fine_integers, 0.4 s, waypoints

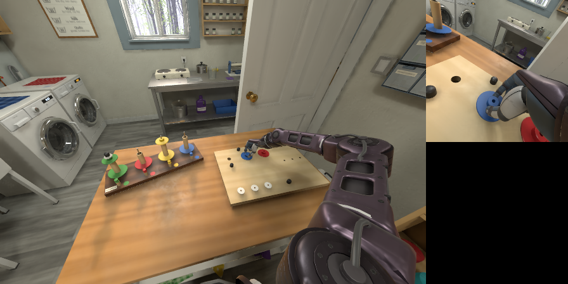R 474 -479 38, 8 34 -94, 98 -21 1, 9, tips 13 23 105, 13 54 106, 5 37 62, -8 34 55, -18 33 50. Base. Head -32 39. Camera 122 -49 550, 65 -41 -63, -53 -85 0
47437,-47892,3777,-22510,-18231,-4085,939,1315,2345,10473,1301,5437,10617,512,3650,6206,-801,3400,5515,-1814,3274,4977,0,0,0,-5619,6866

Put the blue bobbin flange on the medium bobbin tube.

47440,-47899,4071,-22495,-18240,-4071,0,1413,3717,10066,1491,4081,10124,514,3658,5803,-801,3404,5184,-1714,3274,4778,-17,-17,-1,-5605,6866
